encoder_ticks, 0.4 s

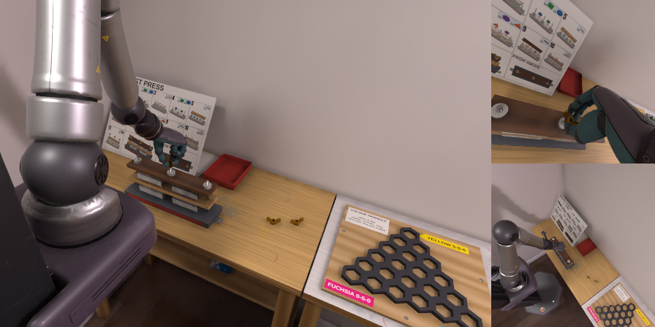R joints -25 29 -2 133 65 -26 -27, 432 88 162, 1 -1 -100, 95 -31 1, 9, tips 15 33 124, 24 58 125, 6 57 125, -10 43 56, -22 41 51. Torso joints 800. Base. Camera -204 -398 700, 77 30 -56, 41 -91 8
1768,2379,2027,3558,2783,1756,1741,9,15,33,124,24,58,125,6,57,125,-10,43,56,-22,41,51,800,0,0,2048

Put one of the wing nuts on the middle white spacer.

1780,2408,2040,3555,2740,1740,1786,0,14,42,121,23,52,123,6,53,123,-10,43,56,-21,42,51,800,0,0,2048
